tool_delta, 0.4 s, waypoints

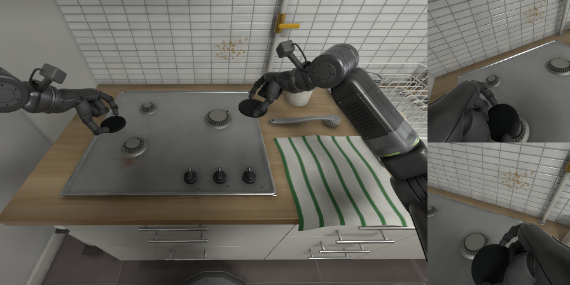R 121 340 465, -51 86 -4, -7 1 100, 45, tips 18 6 124, 15 88 122, 6 45 63, -11 43 56, -22 42 51. L -279 348 392, 41 91 0, -3 1 -100, 36, tips 17 -12 114, 15 -81 115, 6 -45 63, -10 -43 56, -22 -41 51. Base. Head 0 45. Camera 654, 0 74 67, 100 0 0

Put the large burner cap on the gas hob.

R503571538499500501485t502525497i501477497m500500500r500500500l500500500 L447491523500500499485t501490499i500510498m500500501r500501500l501500501 B500500500 E501500
